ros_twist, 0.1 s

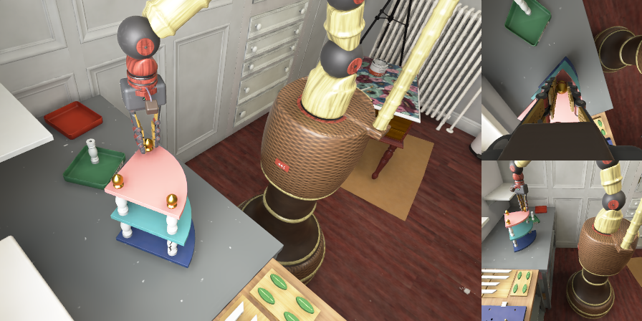R 629 -182 1031, 0 1 -100, -93 36 1, 22. Base. Camera 994 368 1628, -59 -41 -70, -67 73 14

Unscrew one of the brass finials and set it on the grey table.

twist: {linear: {x: 0.000, y: 0.000, z: 0.000}, angular: {x: 0.00, y: -0.02, z: 1.95}}
gripper: {position: 0.000}
cmd_vel: {linear: {x: 0.000, y: 0.000}, angular: {z: 0.00}}
